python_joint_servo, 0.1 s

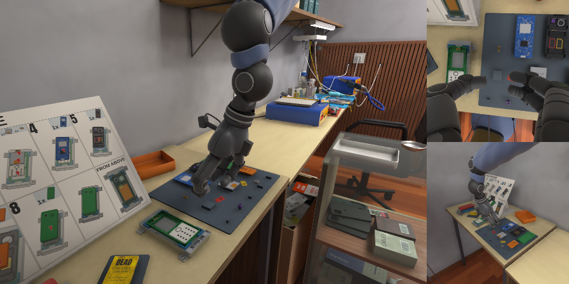R joints 94 15 -118 125 -61 -31 -88, 576 68 842, 29 16 -94, 24 -97 -9, 40, tips 0 -32 159, 15 30 160, -15 30 160. Torso joints 742. Camera 208 387 1150, 69 -62 -37, -67 -74 -2
arm.servo_j([1.636, 0.255, -2.056, 2.173, -1.065, -0.542, -1.538])
arm.gripper.move(0.040)
arm.move_thumb(0.000, -0.032, 0.159)
arm.move_index(0.015, 0.030, 0.160)
arm.move_middle(-0.015, 0.030, 0.160)
torso.move(0.742)

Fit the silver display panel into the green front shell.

arm.servo_j([1.645, 0.336, -2.076, 2.179, -1.060, -0.522, -1.609])
